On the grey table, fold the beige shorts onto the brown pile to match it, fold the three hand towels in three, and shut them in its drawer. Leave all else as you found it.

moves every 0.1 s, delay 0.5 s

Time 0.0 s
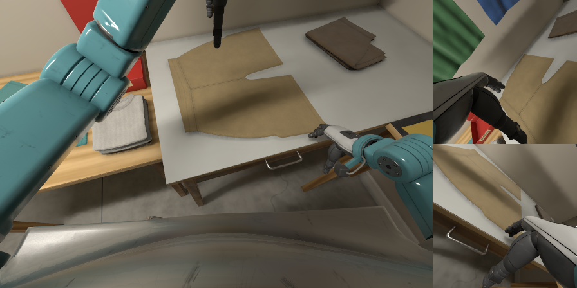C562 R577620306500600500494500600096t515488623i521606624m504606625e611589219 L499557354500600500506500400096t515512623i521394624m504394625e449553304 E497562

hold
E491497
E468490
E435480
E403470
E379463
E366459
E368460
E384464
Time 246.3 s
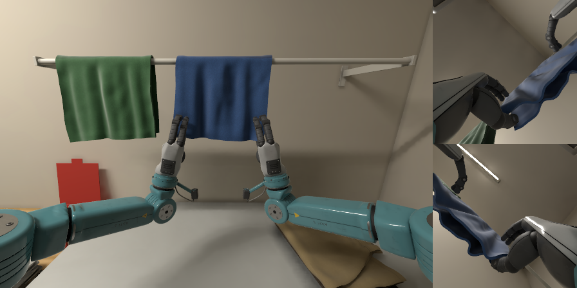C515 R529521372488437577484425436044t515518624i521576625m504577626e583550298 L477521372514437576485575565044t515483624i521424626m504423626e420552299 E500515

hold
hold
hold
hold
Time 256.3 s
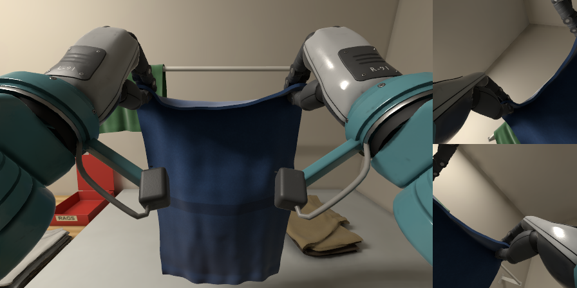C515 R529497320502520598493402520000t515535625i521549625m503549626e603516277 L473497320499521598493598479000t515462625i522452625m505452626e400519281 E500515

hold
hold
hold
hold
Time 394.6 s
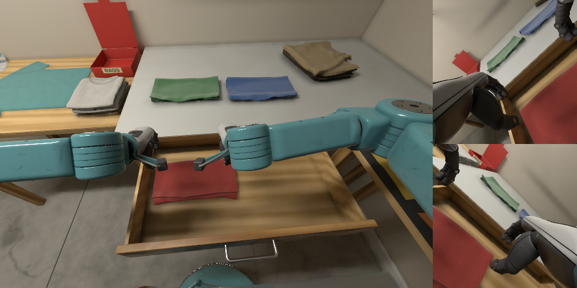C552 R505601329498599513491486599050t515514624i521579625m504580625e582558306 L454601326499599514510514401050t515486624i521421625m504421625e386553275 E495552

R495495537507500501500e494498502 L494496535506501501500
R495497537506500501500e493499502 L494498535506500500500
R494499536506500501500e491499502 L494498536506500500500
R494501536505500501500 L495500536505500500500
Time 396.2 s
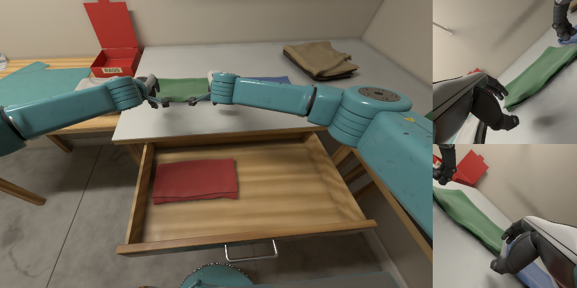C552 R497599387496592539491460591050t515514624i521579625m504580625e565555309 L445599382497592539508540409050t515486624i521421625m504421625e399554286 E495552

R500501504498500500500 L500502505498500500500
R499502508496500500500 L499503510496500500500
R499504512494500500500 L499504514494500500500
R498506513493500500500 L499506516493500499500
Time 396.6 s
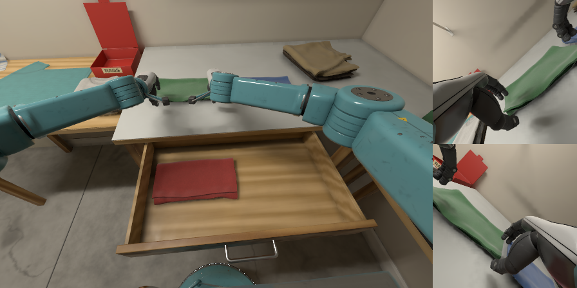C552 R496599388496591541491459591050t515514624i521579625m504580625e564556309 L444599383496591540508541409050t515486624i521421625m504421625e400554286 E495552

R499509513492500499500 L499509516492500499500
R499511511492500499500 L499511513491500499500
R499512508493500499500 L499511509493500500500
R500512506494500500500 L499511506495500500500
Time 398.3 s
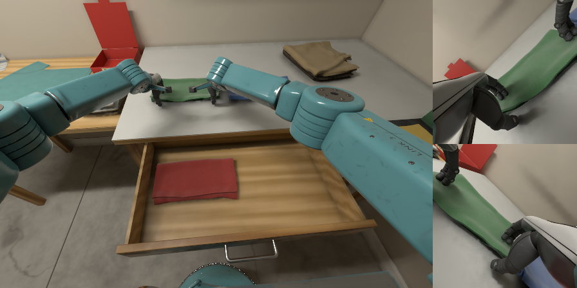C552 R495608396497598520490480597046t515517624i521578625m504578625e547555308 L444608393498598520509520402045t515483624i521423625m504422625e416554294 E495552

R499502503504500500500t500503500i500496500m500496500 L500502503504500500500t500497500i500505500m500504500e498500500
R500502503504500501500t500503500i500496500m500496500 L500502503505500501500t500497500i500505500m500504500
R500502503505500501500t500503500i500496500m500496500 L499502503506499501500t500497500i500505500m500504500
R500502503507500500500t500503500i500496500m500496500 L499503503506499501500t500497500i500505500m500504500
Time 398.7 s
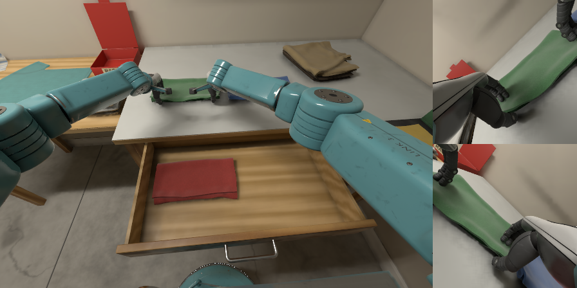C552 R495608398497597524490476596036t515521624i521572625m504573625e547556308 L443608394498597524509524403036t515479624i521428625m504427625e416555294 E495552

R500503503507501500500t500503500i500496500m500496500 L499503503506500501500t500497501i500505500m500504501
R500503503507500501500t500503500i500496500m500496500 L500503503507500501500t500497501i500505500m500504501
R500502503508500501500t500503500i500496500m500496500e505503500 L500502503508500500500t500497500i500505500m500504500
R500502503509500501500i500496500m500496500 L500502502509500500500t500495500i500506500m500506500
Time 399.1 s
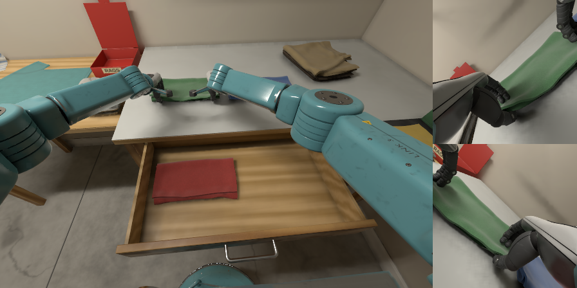C552 R495608399496595532491468594027t515525624i521567625m504567625e548557308 L443608396497595532509532406026t515475624i521435625m504433625e415555294 E495552

R500501503509500501500t499503500i500496500m500496500 L499501503509500501500t500495500i500506500m500506500
R500499502508500501500i500496500m500496500 L499500502508500501500i500506500m500505500
R500499501508500500500t499503500i500496500m500496500 L500499501508500501500t500495500i500507500m500506500
R500498500508500500500t500503500i500495500m500496500 L500498500508500501500t500493500i500508499m500506500
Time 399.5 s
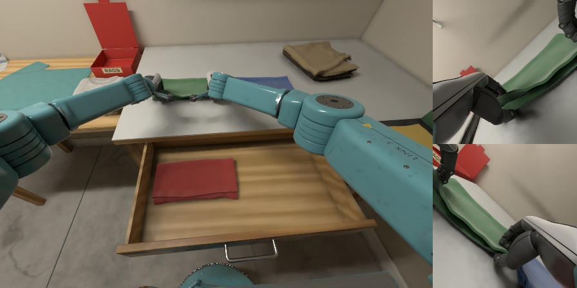C552 R495608401496591542491458590018t516529624i521562625m504563625e550559308 L443608397496591542509542410017t515471624i521440626m504438625e413558293 E495552

R500497499506500501500t500503500i500495500m500496500 L500497500506500501500i500509498m500506499
R501496500t500504500i500495500m500496500 L500497500504500500500t500496499m500507499
R500495500502500500500i500495500m500496500 L500495500i499504499m500508499
R500494500t500504500i500494499m500495500 L500494500502500500500i499503499
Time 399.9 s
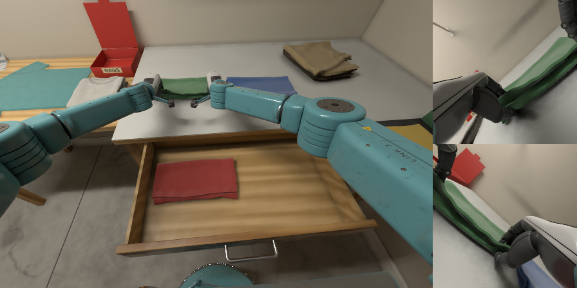C552 R495607401495586552492448585012t515531624i521558625m504559625e552561307 L443607398495586551508551414010t515469625i521444627m504443626e412562290 E495552

R500496500501500500500t500505500i500493499m500495500 Lt500485496i499507497m501504497
Rt500506500m500495500 Lt502472491i498516494m501507495
Rt500503499 L500500500t504460483i497523489m501511492
Rt501517495i498489496m501494497 Lt504459480i497524487m501513492
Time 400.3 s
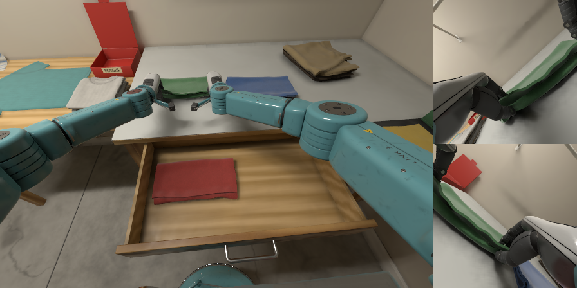C552 R495606401494582557492443582005t515534624i521554626m504554625e553562307 L443606398495582556508557418007t515470626i522449626m504447627e411564289 E495552

Rt503530488i497481491m501489494 Lt504460481i496525487
Rt505539481i496475487m501487492
hold
hold
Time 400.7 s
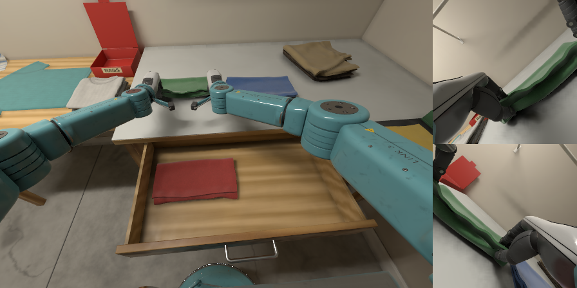C552 R495604402494582557492442581003t515533625i522551626m504551627e554562307 L443605398495582557508558419003t515467625i522450626m503448626e411564289 E495552

Lt504460481
hold
Rm500487493
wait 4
R500498498 L500498498
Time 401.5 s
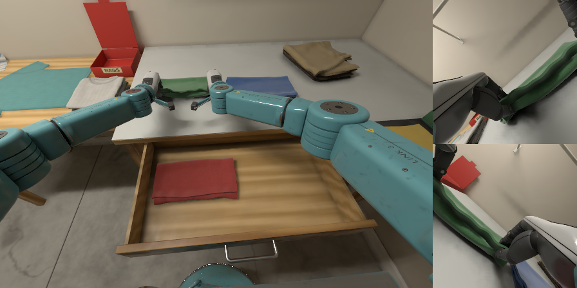C552 R495605401494582557492442581000t515535625i522550626m505550626e554562307 L443605398495582557508558419002t516466625i522449626m502448626e411563289 E495552

R500495496 L500496496
R501493494499500500500 L500492494499500500500
R501491493 L500491493
R501490492 L501490493e492491499
R501490492 L501490492
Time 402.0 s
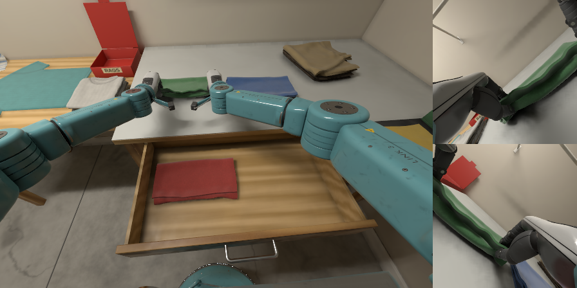C552 R495604401494582557492442581000t516535625i522550625m508550626e554562307 L443605398495582557508558419002t515466625i522449626m502448626e410563289 E495552

R500490493499500500500 L500490492499500500500
R501491494 L500492493
R501494495 L500493495
R500496496e503494502 L501496497
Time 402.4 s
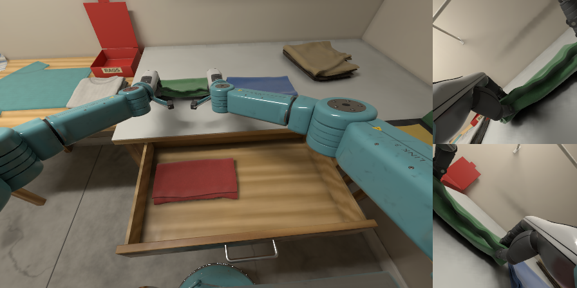C552 R495601399494582557492443582000t516535625i522550625m508550626e558560308 L443601395495582557508557418002t515466625i522449626m502448626e407561288 E495552

Re501495501
L500499499
hold
R500500500
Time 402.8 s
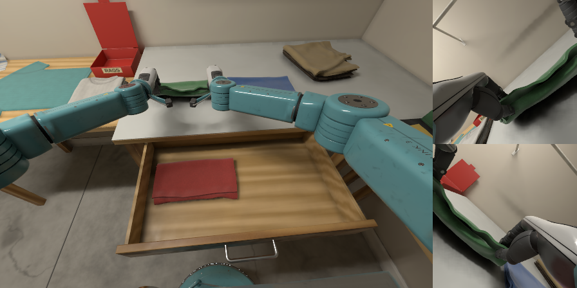C552 R496597396494583556492444582000t516535625i522550625m508550626e561559309 L444598392495583556508556418002t516466625i522449626m502448626e404559287 E495552

hold
R500499499
R501497496 L500498496
R502495492 L501496492
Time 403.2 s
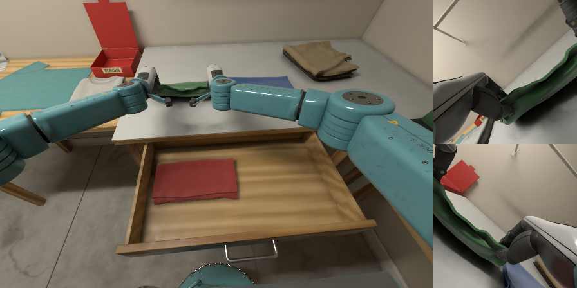C552 R496597395494583556492444582000t516535625i522550625m508550626e562557309 L444597391495583556508556418002t515466625i522449626m502448626e404559287 E495552

R501494488 L502493488
R502492485 L502492485
R503490481 L502490481
R503490478 L503490478
R504490477e514494500 L504490476e487494493
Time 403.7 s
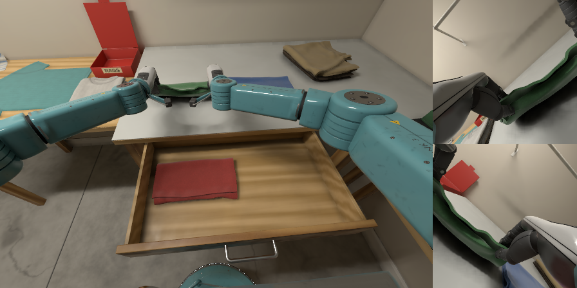C552 R496595393494583556492444582000t516535625i522550625m508550626e563557309 L444596389495583556508556418002t515466625i522449626m502448626e402558286 E495552

R504491476 L504491476
R504491475 L504491476
R504492475 L504491476
R505492476 L505492475
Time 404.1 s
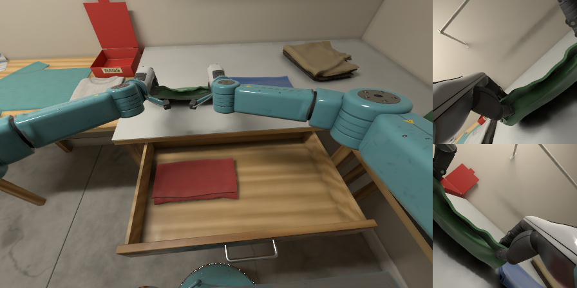C552 R497592385494583556492444582000t516535625i522550625m508550626e569556309 L445592382495583556508556418002t516466625i522449626m502448626e397558283 E495552

R505493476e510496499 L505493475
R505493475e509495499 L505493475
R504493474 L505493475
R505495475 L505494475e495496496
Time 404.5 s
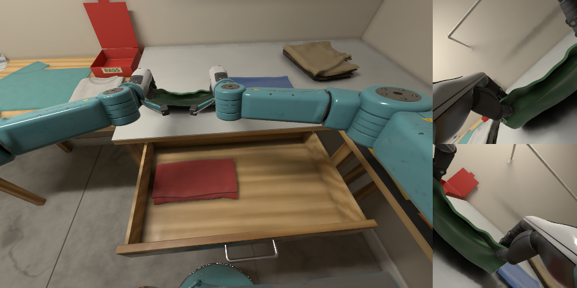C552 R499587373494583556492444582000t516535625i522550625m508550626e575555308 L447587370495583556508556418002t516466625i522449626m502449626e392556280 E495552

R506496475 L506496475e495496496
R506498474 L506498475499500500500
R506499473499500499500 L506499473
R506501471498500499500 L507500471499500500500
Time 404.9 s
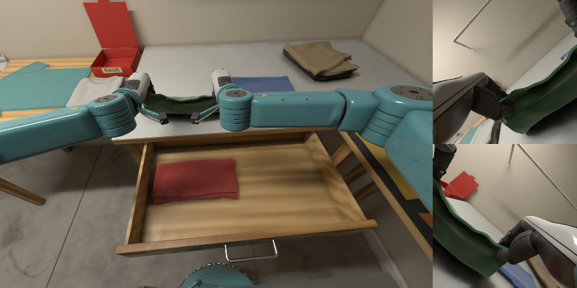C552 R501584362494582556492443582000t516535625i522550625m508550626e579554307 L449584359495583556508556418002t516466625i522449626m502449626e389556277 E495552

R507501470498500500500e505502498 L507501469498500500500
R507501471498500500500e504500499 L507501471
R506501475e502501499 L507502476498500500500
R505504484498501499500 L505504484498500500500
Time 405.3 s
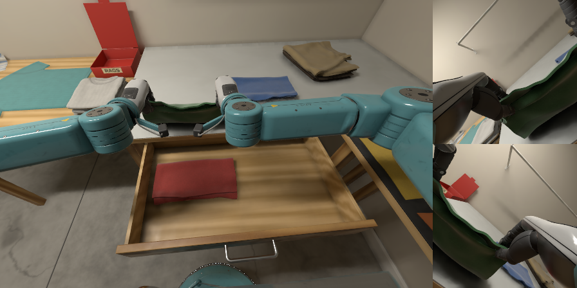C552 R504584353494583556492444582000t516535625i522550625m508550626e582555306 L452584349495583556508556417002t516466625i522449626m502449626e387555275 E495552

R503507493 L503507492498500500500
R501513497498500500500 L502513497
R501519499 L501519499499500500500e502506500
R501521500 L501521500
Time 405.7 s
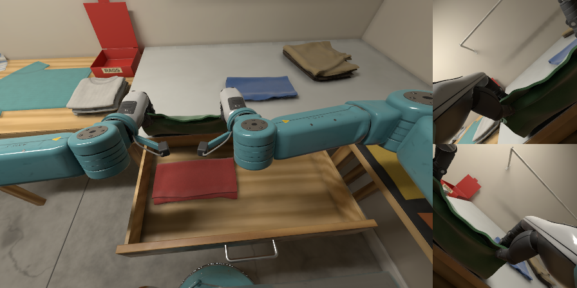C552 R507584340494584554492446584000t516535625i522550625m508550626e584555305 L455584337495584554508554416002t516466625i522449626m502449626e387557275 E495552

R501519500 L501519500499500500500
R500515500499500500500e500505498 L500516500
R500512500e500502499 L500511500
R500506500 L500506499
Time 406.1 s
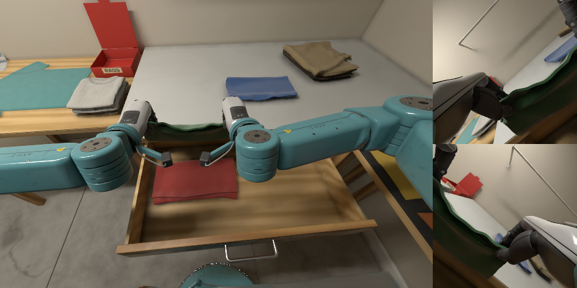C552 R508590338495585552492448585000t516535625i522550625m508550626e585558304 L456590334495585552508552415002t516466625i522449626m502449626e388559274 E495552

L500502500
hold
R500500500
hold
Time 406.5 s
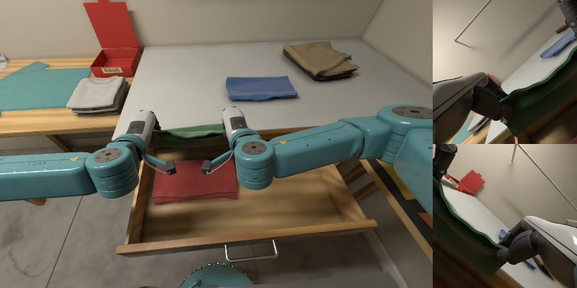C552 R508596338495586551492448585000t516535625i522550625m508550626e585561303 L456596334495586551508551415002t516466625i522449626m502449626e388562274 E495552

hold
hold
hold
hold
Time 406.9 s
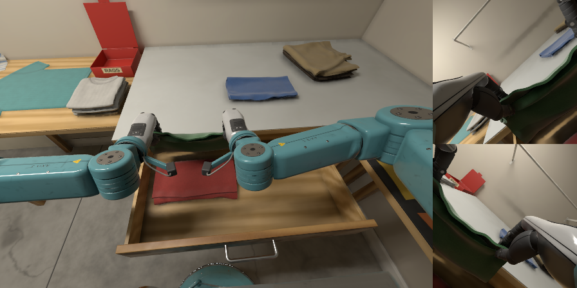C552 R508597338495586551492449585000t516535625i522550625m508550626e585561303 L456597334495586551508551415002t516466625i522449626m502449626e388563273 E495552

hold
hold
hold
hold
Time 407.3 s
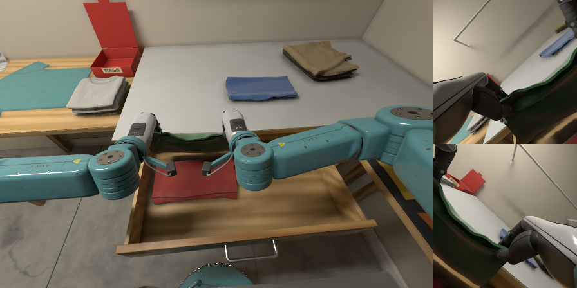C552 R508597338495586551492449585000t516535625i522550625m508550626e585561303 L456597334495586551508551415002t516466625i522449626m502449626e388563274 E495552

hold
hold
hold
hold
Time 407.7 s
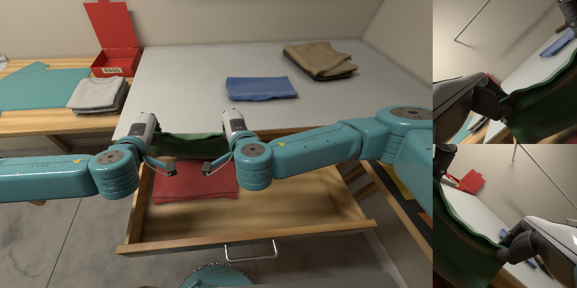C552 R508597338495586551492449585000t516535625i522550625m508550626e585561303 L456597334495586551508551415002t516466625i522449626m502449626e388563274 E495552

hold
hold
hold
hold
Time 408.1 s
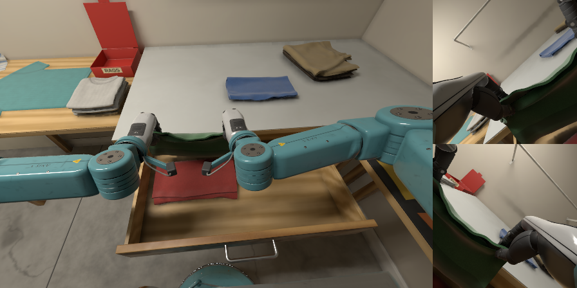C552 R508597338495586551492449585000t516535625i522550625m508550626e585561303 L456597334495586551508551415002t516466625i522449626m502449626e388563273 E495552

hold
hold
hold
hold
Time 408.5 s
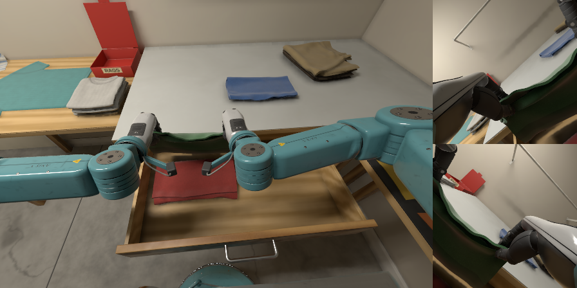C552 R508597338495586551492449585000t516535625i522550625m508550626e585561303 L456597334495586551508551415002t516466625i522449626m502449626e388563273 E495552

hold
hold
hold
hold
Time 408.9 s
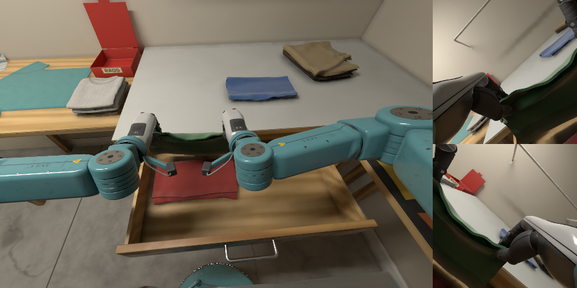C552 R508597338495586551492449585000t516535625i522550625m508550626e585561303 L456597334495586551508551415002t516466625i522449626m502449626e388563274 E495552

hold
hold
hold
hold
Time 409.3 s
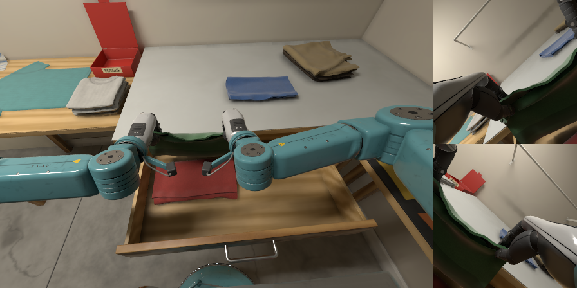C552 R508597338495586551492449585000t516535625i522550625m508550626e585561303 L456597334495586551508551415002t516466625i522449626m502449626e388563274 E495552

hold
hold
hold
hold
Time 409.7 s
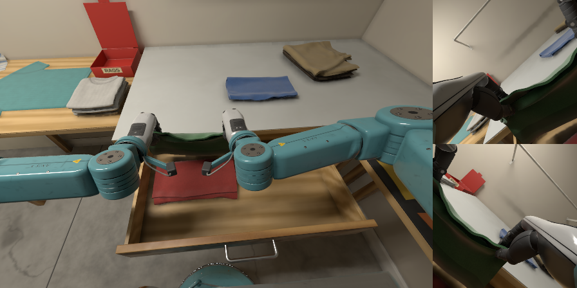C552 R508597338495586551492449585000t516535625i522550625m508550626e585561303 L456597334495586551508551415002t516466625i522449626m502449626e388563274 E495552

hold
hold
hold
hold
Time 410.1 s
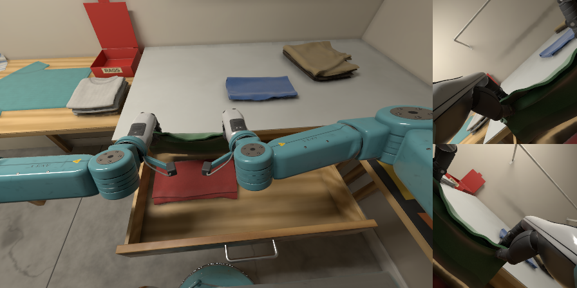C552 R508597338495586551492449585000t516535625i522550625m508550626e585561303 L456597334495586551508551415002t516466625i522449626m502449626e388563274 E495552

hold
R500503500501500500500 L500503500
R500506499 L500506499501500500500
R500508499501500500500 L500509499
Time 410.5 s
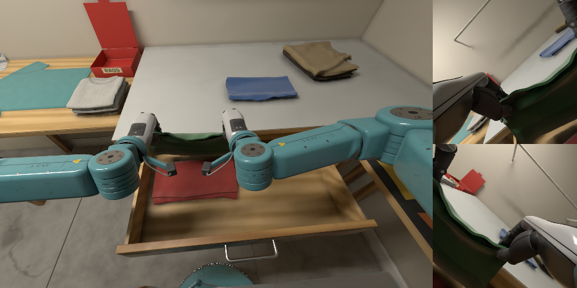C552 R508597338495586551492449585000t516535625i522550625m508550626e585561303 L456597334495586551508551415002t516466625i522449626m502449626e388563274 E495552

R500510498501500500500 L500510499502500500500
R500512496502500500500 L500511496
R501512494502500500500 L501512493502500500500
R501511491502500500500 L501512490502500501500
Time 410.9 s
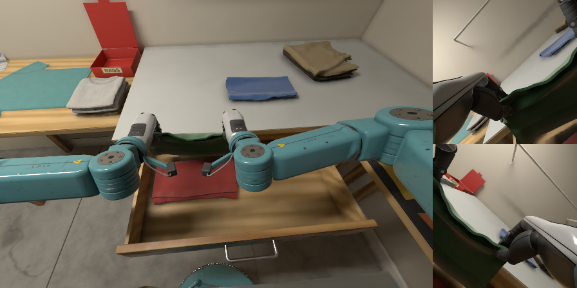C552 R508598338495585552492448585000t516535625i522550625m508550626e585562303 L456598334495586552508552415002t516466625i522449626m502449626e388563273 E495552

R501511488502500500500 L501511489502500501500
R501510487 L501510487501500500500e501505498
R501509487499500500500e498505499 L501509487
R501508488e498503499 L501508488498500500500
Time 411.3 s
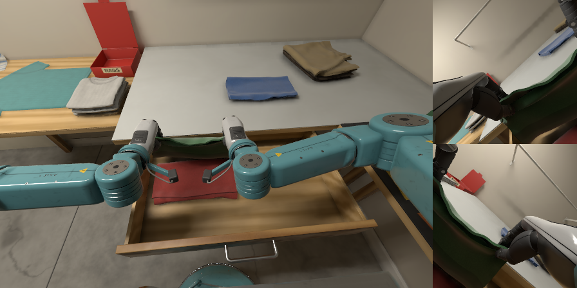C552 R508603336495584554492446584000t516535625i522550625m508550626e585566302 L456603332495584554508554416002t516466625i522449626m502449626e389567272 E495552

R501508487498500500500 L501508487
R501508487498500500500 L502508487498500500500
R502509488497500500500 L502509488497500500500
R501509489497500499500 L501509489496500500500
